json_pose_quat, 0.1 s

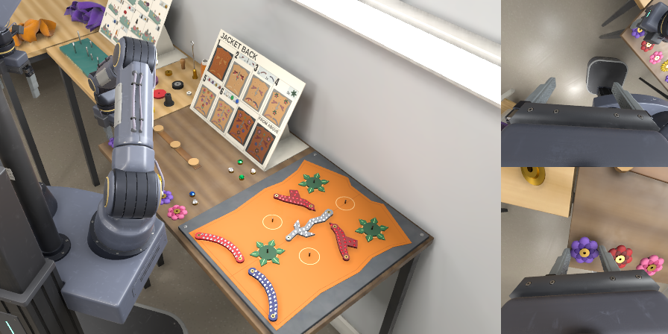R 470 101 22, 0 0 -100, -30 -95 0, 54. L 340 301 259, 0 0 -100, 0 -100 0, 110. Base. Camera -644 -695 1086, 71 21 -68, 29 -96 0
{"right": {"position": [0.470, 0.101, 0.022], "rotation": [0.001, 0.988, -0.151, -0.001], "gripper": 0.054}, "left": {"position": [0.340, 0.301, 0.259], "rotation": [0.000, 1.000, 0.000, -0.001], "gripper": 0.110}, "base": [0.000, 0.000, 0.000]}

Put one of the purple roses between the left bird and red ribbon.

{"right": {"position": [0.467, 0.093, 0.045], "gripper": 0.044}, "left": {"rotation": [-0.001, 1.000, 0.000, -0.001]}}
